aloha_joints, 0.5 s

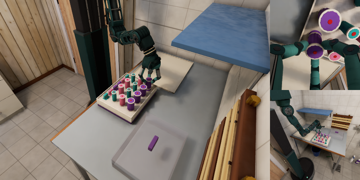R joints 23 14 103 14 -80 161, 484 -141 960, -1 1 -100, -100 2 1, 29, tips 0 -23 151, 20 11 151, -20 11 151. Torso joints 794. Base. Camera 776 -705 1468, -41 60 -68, 81 59 4
[0.402, 0.239, 1.800, 0.250, -1.395, 2.806, 0.20, 0.000, -0.023, 0.151, 0.020, 0.011, 0.151, -0.020, 0.011, 0.151, 0.794, 0.000, 0.000, 0.000]

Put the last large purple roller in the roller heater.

[0.402, 0.227, 1.763, 0.253, -1.346, 2.792, 0.10, 0.000, -0.009, 0.145, 0.005, -0.001, 0.143, -0.003, -0.001, 0.143, 0.794, 0.000, 0.000, 0.000]
